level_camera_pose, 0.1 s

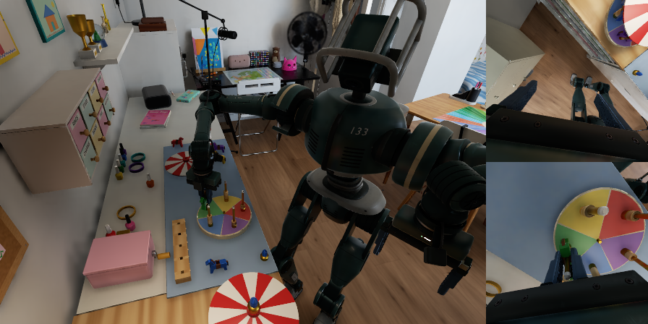R -138 665 711, 0 100 0, 93 1 -36, 16. L 325 476 312, 0 100 0, -70 0 71, 110. Base. Camera 744, 0 58 82, 100 1 0
R465666428500600500593501464016 L581619328500600500430500571110 B500500500

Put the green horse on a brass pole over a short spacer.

R465669428500600500593501464000
